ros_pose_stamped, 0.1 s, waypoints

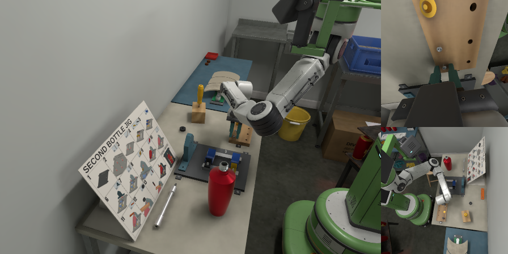R 602 19 38, 0 21 -98, -100 0 0, 22. Base. Camera 530 1092 797, 22 -79 -57, -96 -29 4
pose: {position: {x: 0.6025, y: 0.0189, z: 0.0376}, orientation: {x: -0.704, y: 0.702, z: 0.075, w: 0.077}}
gripper: {position: 0.0217}
base: {forward: 0.0000, left: 0.0000, turn_left: 0.000}

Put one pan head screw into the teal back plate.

pose: {position: {x: 0.6024, y: 0.0191, z: 0.0358}, orientation: {x: -0.704, y: 0.703, z: 0.073, w: 0.072}}
gripper: {position: 0.0000}
base: {forward: 0.0005, left: -0.0005, turn_left: 0.000}
